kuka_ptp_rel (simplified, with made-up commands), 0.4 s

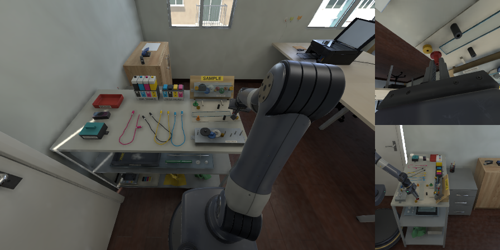R joints 15 30 92 -3 27 4, 581 -145 62, 50 -16 -85, 30 95 0, 11. Torso joints 422. Base. Head 0 50. Camera 18 153 594, 64 0 -77, 0 -100 0

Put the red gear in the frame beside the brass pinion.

PTP_REL {A1 -5.28, A2 -13.83, A3 14.29, A4 -9.77, A5 0.22, A6 15.87}
GRIP(0.0)
